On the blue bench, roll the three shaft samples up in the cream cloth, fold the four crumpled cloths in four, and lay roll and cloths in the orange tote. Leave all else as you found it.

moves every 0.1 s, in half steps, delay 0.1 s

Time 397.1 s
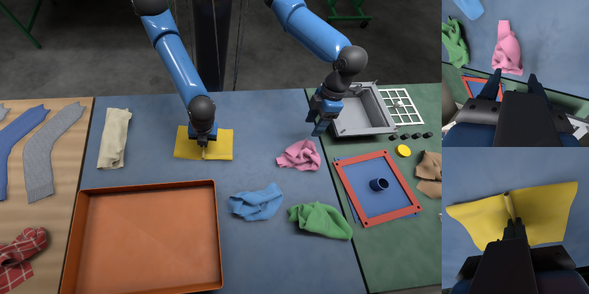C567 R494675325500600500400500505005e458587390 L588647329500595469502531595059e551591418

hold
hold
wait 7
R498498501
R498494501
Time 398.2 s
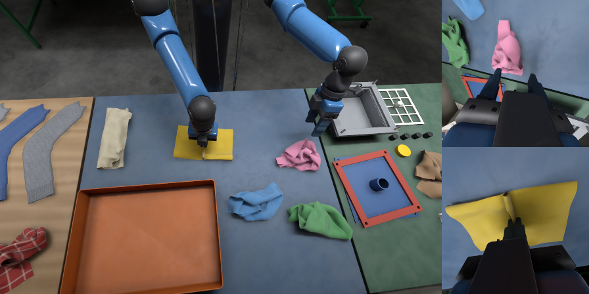C567 R494675325500600500400500505004e458587390 L588647329500595469502531595059e551591418

R500486500
R500478500
R501470502
R501466502
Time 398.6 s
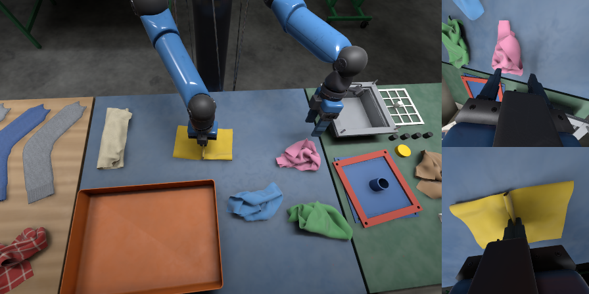C567 R494672325500600500400500505004e457588392 L588647329500595469502531595059e551591418

R500464500
R499464498
R500464500
R500464500
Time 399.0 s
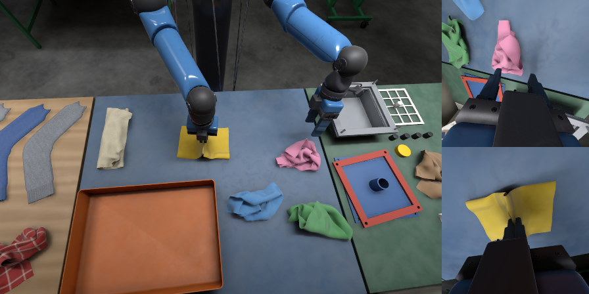C567 R494665325500600500400500505004e457588394 L588647329500595469502531595059e551591418

R500464500
R500462500
R500462500
R500464500
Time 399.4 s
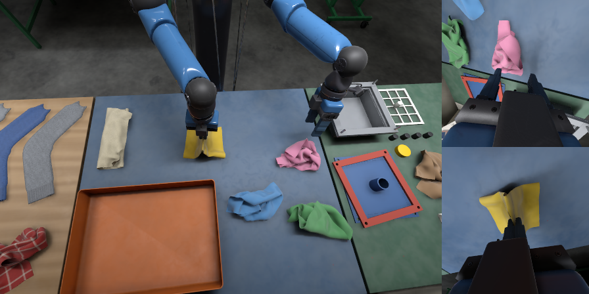C567 R494657325500600500400500505004e456588395 L588647329500595469502531595059e551591418

R500464500
R500464500
R500470500
R498476501
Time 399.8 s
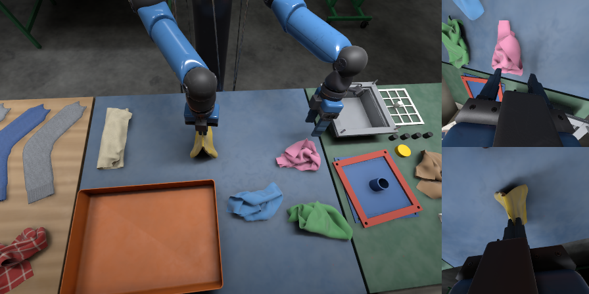C567 R494648325500600500400500505004e456588395 L588647329500595469502531595059e551591418

R498482501
R500490500
R500494500
hold
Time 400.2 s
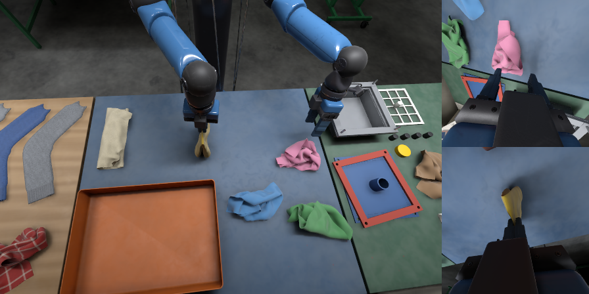C567 R494645326500600500400500505004e456588395 L588647329500595469502531595059e551591418

hold
hold
hold
R500500500
